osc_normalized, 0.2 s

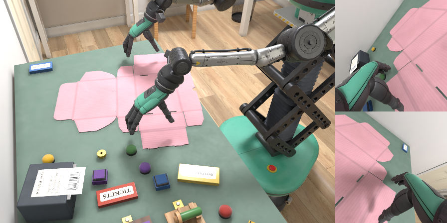R 606 -215 846, -10 2 -99, 97 -23 -11, 96, tips 15 -12 123, 21 106 124, 4 106 125, -13 107 122, -28 104 102. L 704 187 850, -9 13 -99, -96 24 12, 96, tips 15 12 123, 21 -106 124, 4 -106 125, -13 -107 122, -28 -104 102. Base. Camera 886 799 1482, -26 -69 -68, -93 36 0

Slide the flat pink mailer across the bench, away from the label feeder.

[0.001, 0.001, -0.004, 0.000, 0.000, 0.000, -1.00, 0.000, 0.000, 0.000, 0.000, 0.000, 0.000, 0.000, 0.000, 0.000, 0.000, 0.000, 0.000, 0.000, 0.000, 0.000, 0.000, 0.000, 0.000, 0.000, 0.000, 0.000, -1.00, 0.000, 0.000, 0.000, 0.000, 0.000, 0.000, 0.000, 0.000, 0.000, 0.000, 0.000, 0.000, 0.000, 0.000, 0.000, 0.000, 0.000, 0.000]
